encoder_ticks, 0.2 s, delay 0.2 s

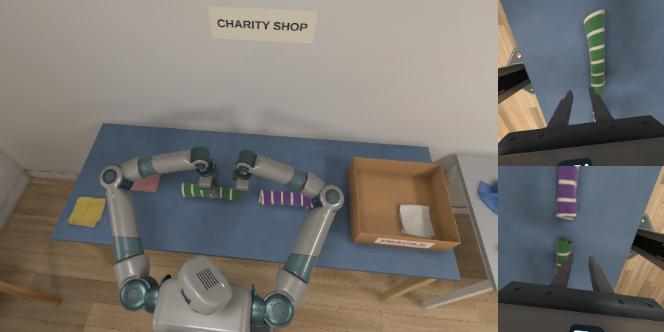R joints 100 26 -77 105 105 -97 -9, 545 -54 1017, -1 12 -99, -100 0 1, 38. L joints 106 28 -84 106 108 -92 -9, 545 61 1017, 0 -12 -99, 100 1 0, 41. Torso joints 592. Base. Camera -77 -179 2245, 53 7 -85, 11 -99 -2
3189,2347,1172,3238,3242,939,1951,38,3249,2366,1090,3249,3274,1001,1940,41,592,0,0,2048

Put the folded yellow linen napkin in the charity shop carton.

3189,2347,1172,3239,3242,939,1951,38,3249,2365,1090,3249,3274,1001,1941,41,592,-1,130,2048
